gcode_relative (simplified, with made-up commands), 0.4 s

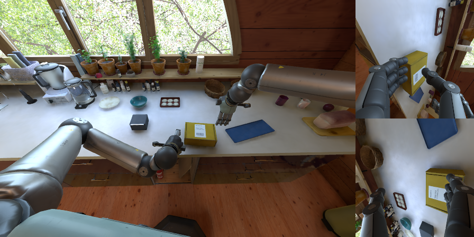R 679 -148 214, 51 4 -86, -85 -6 -52, 126, tips 0 -76 145, 23 74 146, 0 74 147, -23 74 146. L 511 71 132, 79 -5 -61, 61 -5 79, 29, tips 0 24 145, 23 -23 147, 0 -23 147, -23 -23 147. Base. Head 9 45. Camera 136 13 666, 70 11 -71, 16 -99 0

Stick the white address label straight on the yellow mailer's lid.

T1 G91 G1 X-0.1 Y1.5 Z-0.5
T2 G91 G1 X-1.6 Y-0.3 Z0.4 A0.0 B0.0 C0.0 S29.6
